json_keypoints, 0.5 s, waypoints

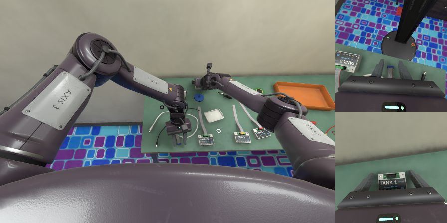R 733 -202 821, 64 -1 -77, -1 -100 0, 100. L 325 -54 843, -54 -11 -83, -21 98 0, 40. Base. Camera 124 0 1514, 49 1 -87, 2 -100 0
{"right": {"points": [656.3, -201.8, 912.7, 734.1, -142.4, 820.9, 732.5, -262.4, 820.4]}, "left": {"points": [390.2, -40.9, 943.2, 319.3, -24.8, 843.2, 331.6, -83.9, 843.1]}, "base": [0.0, 0.0, 0.000]}

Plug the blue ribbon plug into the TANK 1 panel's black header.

{"right": {"points": [656.3, -201.2, 913.3, 733.5, -173.7, 821.0, 732.8, -231.1, 821.2]}, "left": {"points": [390.3, -40.8, 943.3, 319.3, -24.8, 843.3, 331.7, -83.8, 843.2]}}
